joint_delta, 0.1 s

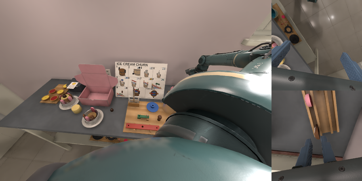R joints 61 106 -96 68 111 -62 75, 174 -732 112, -1 -1 -100, 88 -47 0, 20. L joints 117 63 -82 129 121 -106 71, 300 230 386, 0 0 -100, 0 100 0, 110. Torso joints 470. Base. Head -43 45. Camera 89 -56 581, 52 -49 -70, -69 -73 0

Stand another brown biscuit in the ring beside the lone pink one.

R496478462483525535490500 B500500500
